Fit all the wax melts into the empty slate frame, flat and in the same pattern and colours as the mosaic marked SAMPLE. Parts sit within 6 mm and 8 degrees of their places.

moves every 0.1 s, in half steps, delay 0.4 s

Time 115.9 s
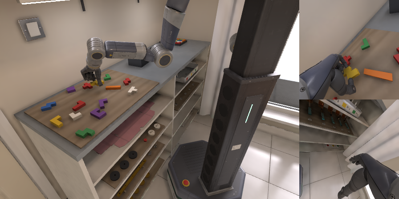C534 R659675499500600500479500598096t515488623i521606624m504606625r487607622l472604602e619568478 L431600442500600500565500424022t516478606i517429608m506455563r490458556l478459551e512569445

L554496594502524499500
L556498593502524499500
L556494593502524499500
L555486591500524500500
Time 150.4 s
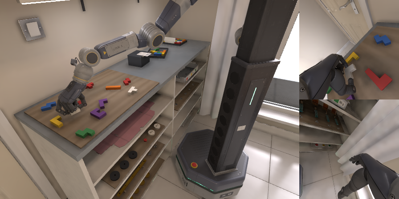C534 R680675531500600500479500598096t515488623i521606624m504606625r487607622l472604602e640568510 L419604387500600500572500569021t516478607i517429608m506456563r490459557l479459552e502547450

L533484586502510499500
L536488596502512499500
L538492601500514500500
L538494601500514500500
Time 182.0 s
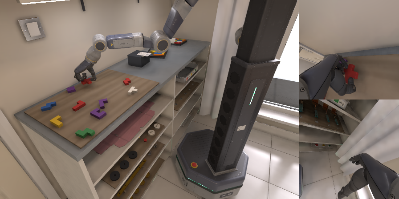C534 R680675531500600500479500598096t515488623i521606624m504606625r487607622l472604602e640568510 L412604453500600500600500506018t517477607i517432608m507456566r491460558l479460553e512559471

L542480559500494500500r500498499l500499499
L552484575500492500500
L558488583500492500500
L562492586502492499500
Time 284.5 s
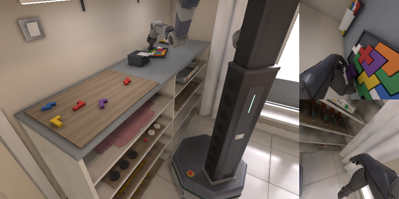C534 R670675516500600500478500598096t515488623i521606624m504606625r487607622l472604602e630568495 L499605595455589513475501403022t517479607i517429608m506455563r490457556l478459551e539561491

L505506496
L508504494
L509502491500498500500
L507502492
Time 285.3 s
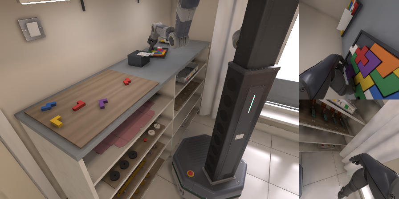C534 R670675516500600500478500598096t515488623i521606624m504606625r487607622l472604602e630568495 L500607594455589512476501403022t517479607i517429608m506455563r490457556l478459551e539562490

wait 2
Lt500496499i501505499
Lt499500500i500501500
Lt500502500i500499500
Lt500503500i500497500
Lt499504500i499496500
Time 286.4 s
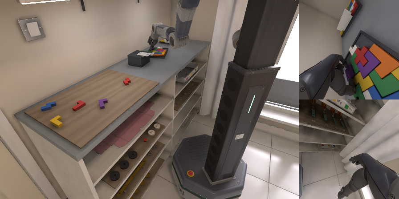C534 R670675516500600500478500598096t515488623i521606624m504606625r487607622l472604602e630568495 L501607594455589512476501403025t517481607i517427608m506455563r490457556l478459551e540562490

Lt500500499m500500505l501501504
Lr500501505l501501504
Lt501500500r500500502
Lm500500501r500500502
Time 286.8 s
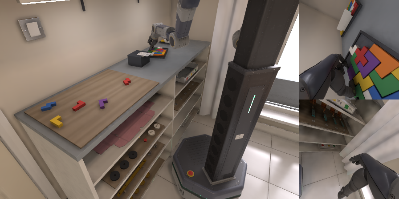C534 R670675516500600500478500598096t515488623i521606624m504606625r487607622l472604602e630568495 L501607594455589512476501403030t515485607i516422607m506457569r490459560l478460555e540562490

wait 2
L501482497
L501462497
L506448495
L511442490
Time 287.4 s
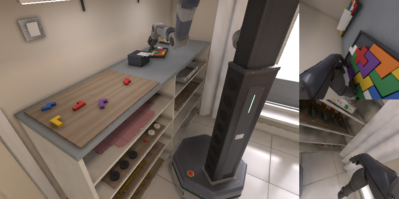C534 R670675516500600500478500598096t515488623i521606624m504606625r487607622l472604602e630568495 L501607594455589512476501403030t516484607i516422607m506457574r490460566l479461559e540562490

L516440488
L520442486
L518448487
L514458489
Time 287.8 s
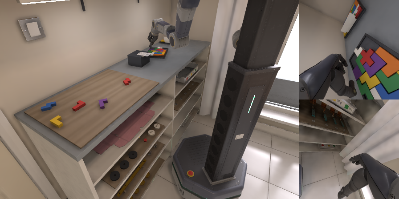C534 R670675516500600500478500598096t515488623i521606624m504606625r487607622l472604602e630568495 L501599593455588512476501403030t516484607i516422607m506457574r490460566l479461559e540562490

L508476494
hold
hold
hold
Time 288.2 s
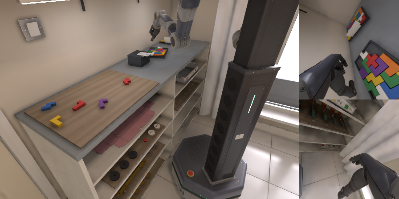C534 R670675516500600500478500598096t515488623i521606624m504606625r487607622l472604602e630568495 L505588591455588512476501403030t516484607i516422607m506457574r490460566l479461559e541563489

B499501500
B496505500
B491510500
B485515500
L496498491500500500500 B481519500
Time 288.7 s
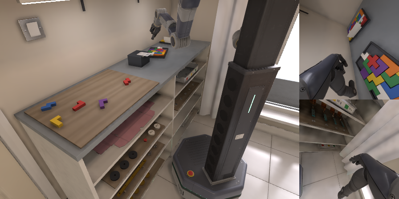C534 R670675516500600500478500598096t515488623i521606624m504606625r487607622l472604602e630568495 L506585591455589512476501403030t516484607i516422607m506457574r490460566l479461559e541563490

B477524500
B473529500
B468533500
B465536500
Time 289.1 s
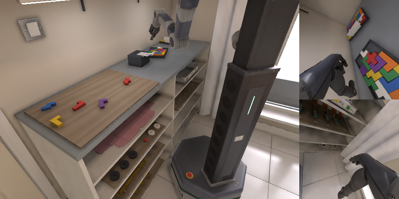C534 R667676512500600499478501598096t515488623i521606624m504606625r487607622l472604602e626568490 L503585587455588512476501403030t516484607i516422607m506457574r490460566l479461559e538563485

B462539500
B459542500
B457545500
B455547501
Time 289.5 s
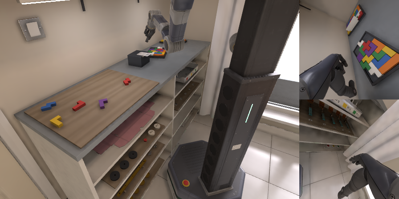C534 R657675497500600500478500598096t515488623i521606624m504606625r487607622l472604602e617568476 L493585572455588512476501403030t516484607i516422607m506457574r490460566l479461559e529563470

B453549501
B452550500
B451550500
B451550500
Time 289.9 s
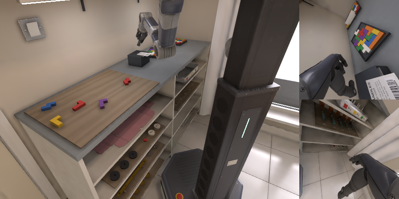C534 R643675476500600500478500598096t515488623i521606624m504606625r487607622l472604602e602568454 L479585550455588512476501403030t516484607i516422607m506457574r490460566l479461559e514563449

B452550500
B453549500
B454548500
B456546500
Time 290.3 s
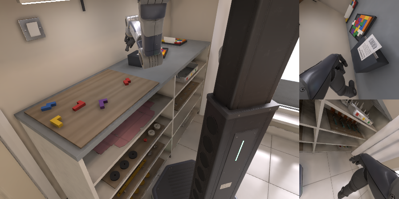C534 R625675450500600500478500598096t515488623i521606624m504606625r487607622l472604602e585568428 L461585524455588512476501403030t516484607i516422607m506457574r490460566l479461559e497563423

B458544500
B461541500
B464537500
B467534501
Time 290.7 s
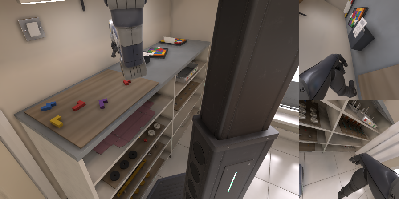C534 R608675424500600500478500598096t515488623i521606624m504606625r487607622l472604602e568568403 L444585498455588512476501403030t516484607i516422607m506457574r490460566l479461559e480563398

B471530501
B475526500
B479521500
B484517500
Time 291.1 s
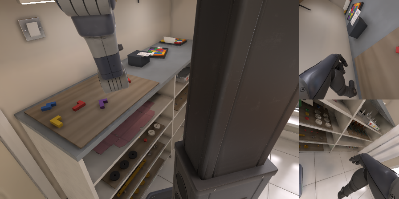C534 R594675403500600500478500598096t515488623i521606624m504606625r487607622l472604602e554568381 L430585477455589512476501403030t516484607i516422607m506457574r490460566l479461559e466563376

B489512500
B493507500
hold
hold
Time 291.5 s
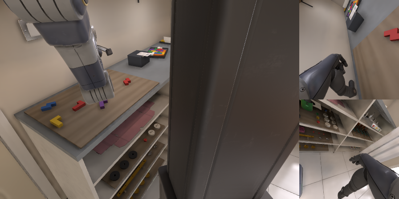C534 R585675389500600500478500598096t515488623i521606624m504606625r487607622l472604602e545568368 L421585463455589512476501403030t516484607i516422607m506457574r490460566l479461559e457563362

L495502489499496498500i500499501
L483508475499490494500
L468514458499486489500
L457518448497480486500t500501500
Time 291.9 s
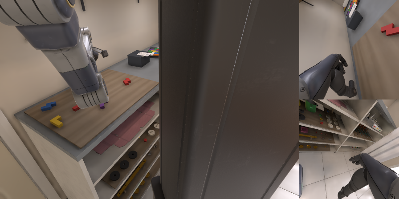C534 R582675385500600500478500598096t515488623i521606624m504606625r487607622l472604602e542568363 L418585459455589512476501403030t516484607i516422607m506457574r490460566l479461559e454563358

L448522439498476481500
L444526430497472479500
L439528425499470480500
L439528425501472479500
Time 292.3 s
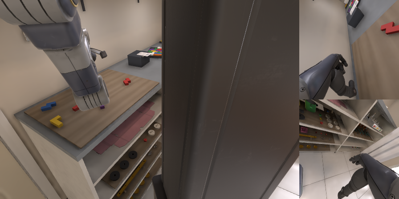C534 R582675385500600500478500598096t515488623i521606624m504606625r487607622l472604602e542568364 L415587454458590508483501402030t516484607i516421608m506457574r490460566l479461559e454564356

L438528423501472479500
L440526422501470479500
L440520422503470479500
L442516426504472480500
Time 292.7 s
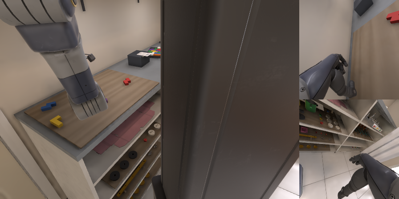C534 R582675385500600500478500598096t515488623i521606624m504606625r487607622l472604602e542568364 L403593439471596500504501400031t516485607i516421608m506457574r490460566l479461559e453567349

L451520435504476485500
L461522448505482487500
L474520464505488491500
L484514477502492495500
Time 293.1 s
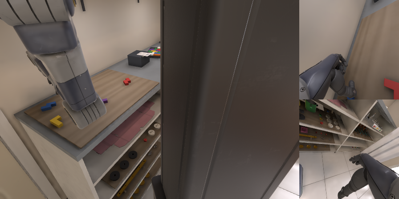C534 R582675385500600500478500598096t515488623i521606624m504606625r487607622l472604602e542568364 L390599422488599497526500403031t516485607i516421608m506457574r490460566l479461559e452569344

L495508489
hold
L502498499
hold
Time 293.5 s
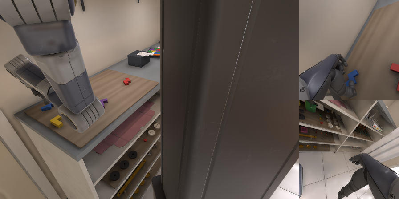C534 R582675385500600500478500598096t515488623i521606624m504606625r487607622l472604602e542568364 L381603411499600500539500408031t516485607i516421608m506457574r490460566l479461559e451569342

hold
hold
hold
hold
L497510495
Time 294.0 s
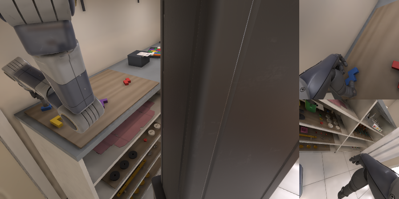C534 R582675385500600500478500598096t515488623i521606624m504606625r487607622l472604602e542568364 L380605409500600500541500409031t516485607i516421608m506457574r490460566l479461559e451569342

L495522494
L497524495
L500520496500502500500
L501514497
L502508499
hold
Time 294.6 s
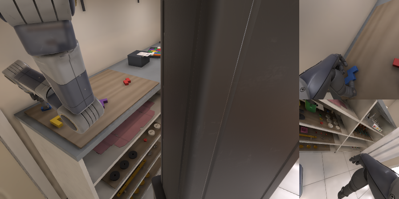C534 R582675385500600500478500598096t515488623i521606624m504606625r487607622l472604602e542568364 L379608408500600500541500409031t516485607i516421608m506457574r490460566l479461559e450569341

hold
hold
Lt500495499i500505499
hold
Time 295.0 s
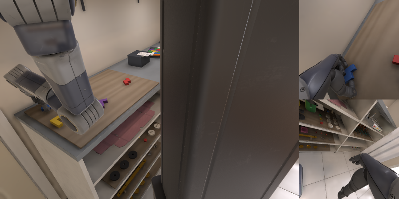C534 R582675385500600500478500598096t515488623i521606624m504606625r487607622l472604602e542568364 L380611408500600500540500409031t516485607i516421608m506457574r490460566l479461559e451569341

hold
Lt501496500i501505500
Li501505500
Li501505500
Lt499500499i500501499
Lt499497499i500504498m500500498r500500498l500500498
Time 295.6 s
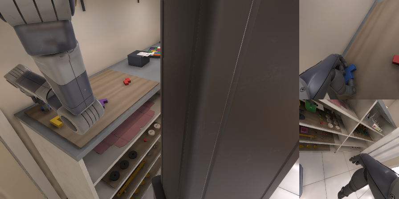C534 R582675385500600500478500598096t515488623i521606624m504606625r487607622l472604602e542568364 L380611408500600500540500409025t516481606i516426608m506457574r490460566l479461559e451569341

Lt500493498i501506497m500500497r500500497l501500497
Lm500500497
L501492497t501492498i501508498m500500497r500500497l501499497
L501480497m500500497r500500497
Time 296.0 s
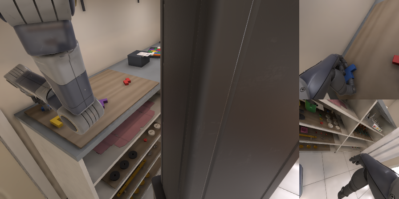C534 R582675385500600500478500598096t515488623i521606624m504606625r487607622l472604602e542568364 L380611408500600500540500409022t517480607i517429608m506457574r490460566l479461559e451569341

L500464500m500500497l500500498
L500446500m500500497r500500497l500500498
L501428497
L501416497m500500497r500499497l500499498
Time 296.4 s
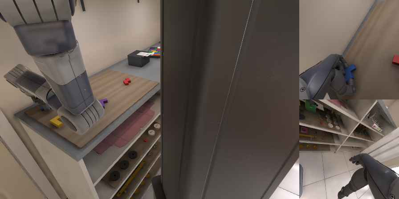C534 R582675385500600500478500598096t515488623i521606624m504606625r487607622l472604602e542568364 L380611408500600500540500409021t516479606i517429607m506457570r490460563l479461556e451569341

L501420497
L501436497
L502460499m500499498r500499498l500499499
L500482500
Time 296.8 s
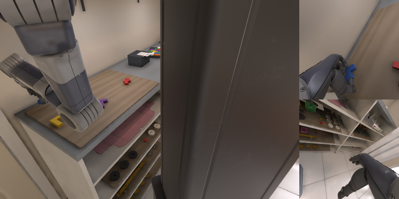C534 R582675385500600500478500598096t515488623i521606624m504606625r487607622l472604602e542568364 L379599408500600500540500409021t517478607i517429608m506457567r490460559l479460553e449569343

hold
L501500497m500499499r500498499
hold
hold
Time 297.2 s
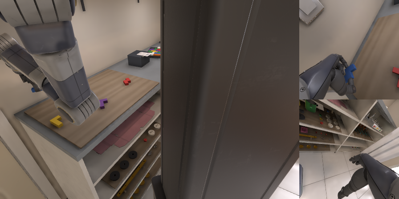C534 R582675385500600500478500598096t515488623i521606624m504606625r487607622l472604602e542568364 L380586408500600500540500409021t517478607i517429608m506456564r490459557l478459552e447567347

hold
B502498500
B505495500
B509490500
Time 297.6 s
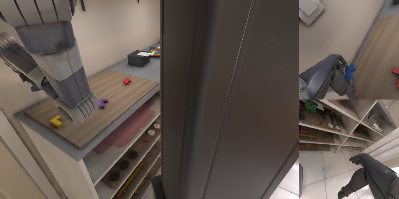C534 R582675385500600500478500598096t515488623i521606624m504606625r487607622l472604602e542568364 L379585408500600500540500409022t517478607i517429608m506455563r490457556l478459551e446567348

B513486500
L505498502500500500500 B517482500
B521478500
B524475500
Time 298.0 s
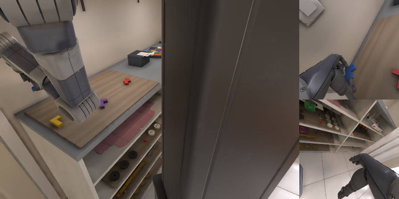C534 R583675387500600500478500598096t515488623i521606624m504606625r487607622l472604602e543568365 L380585410500600500540500409022t517478607i517429608m506455562r490457556l478459551e447567349

B527471500
B530468500
B534465500
L504496500 B536462500
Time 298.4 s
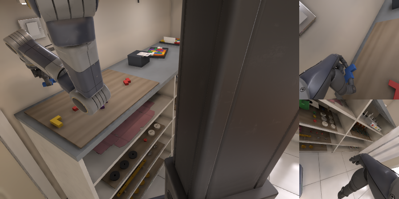C534 R590675397500600500478500598096t515488623i521606624m504606625r487607622l472604602e549568374 L387585420500600500540500409022t517478607i517429608m506455562r490457556l478459551e453567358

B539459500
B541457500
B543454500
B544452500
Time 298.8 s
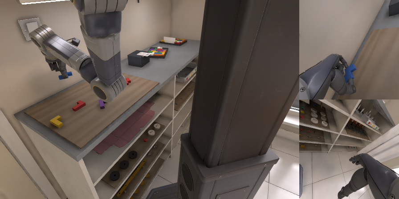C534 R601675414500600500478500598096t515488623i521606624m504606625r487607622l472604602e560568390 L398585437501600500540500409022t517478607i517429608m506455562r490457556l478459551e464567374

B546451500
B548450500
B549449500
B549449500
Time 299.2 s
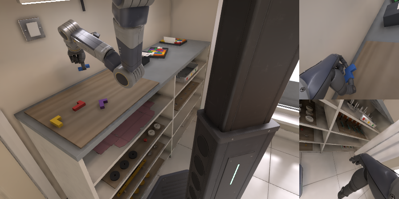C534 R617675436500600500478500598096t515488623i521606624m504606625r487607622l472604602e575568412 L414585460500600500540500409022t517478607i517429608m506455562r490457556l478459551e479567396

B549448500
B549448500
B549448500
B549449500
